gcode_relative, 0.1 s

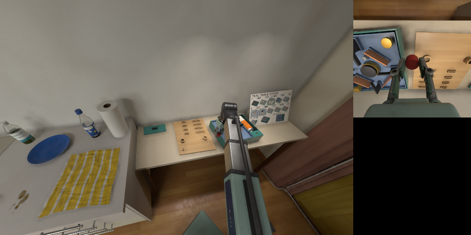R 581 414 125, -1 0 -100, -88 48 1, 33. Base. Camera 10 230 789, 48 53 -70, 74 -67 0

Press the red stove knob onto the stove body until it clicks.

G91 G1 X18.5 Y-13.0 Z5.3 A0.0 B0.2 C-0.2 S0.2
